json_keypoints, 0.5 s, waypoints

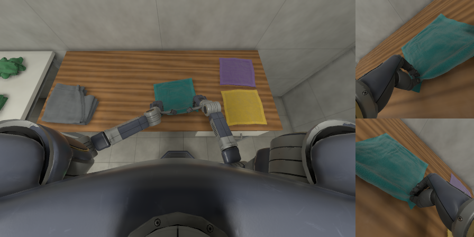R 462 -114 852, 2 7 -100, 98 19 4, 0, tips 15 38 125, 21 52 126, 4 51 125, -12 47 121, -28 49 109. L 427 104 852, 4 -6 -100, -99 -12 -3, 0, tips 15 -35 125, 21 -51 126, 8 -50 126, -13 -47 121, -28 -49 110. Base. Head 0 69. Camera 89 0 1600, 36 0 -93, 0 -100 0
{"right": {"points": [459.6, -123.1, 971.7, 452.6, -116.4, 851.6, 472.2, -112.5, 852.4], "thumb": [14.8, 38.2, 124.6], "index": [20.9, 52.1, 126.2], "middle": [4.2, 51.4, 125.0], "ring": [-12.3, 46.8, 121.5], "little": [-27.8, 48.8, 109.3]}, "left": {"points": [422.5, 111.2, 972.0, 417.4, 102.4, 852.0, 437.2, 104.8, 852.7], "thumb": [15.4, -35.3, 124.5], "index": [21.4, -50.8, 125.8], "middle": [7.8, -49.7, 126.1], "ring": [-12.7, -46.9, 121.3], "little": [-27.6, -49.3, 109.6]}, "base": [0.0, 0.0, 0.000], "head": [-0.001, 1.201]}

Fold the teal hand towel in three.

{"right": {"points": [459.4, -122.7, 969.8, 448.1, -116.2, 850.1, 467.7, -112.3, 850.2], "thumb": [19.3, 71.9, 107.4], "index": [18.5, 31.7, 116.8], "middle": [4.7, 43.0, 120.3], "ring": [-12.3, 46.7, 121.3], "little": [-27.8, 49.5, 109.2]}, "left": {"points": [422.4, 111.7, 970.2, 413.1, 101.9, 850.5, 433.0, 104.3, 850.5], "thumb": [19.3, -69.7, 108.4], "index": [18.8, -29.5, 115.6], "middle": [5.3, -39.3, 120.5], "ring": [-12.6, -47.6, 121.2], "little": [-27.5, -49.2, 109.6]}, "base": [0.0, 0.2, 0.000], "head": [0.000, 1.199]}
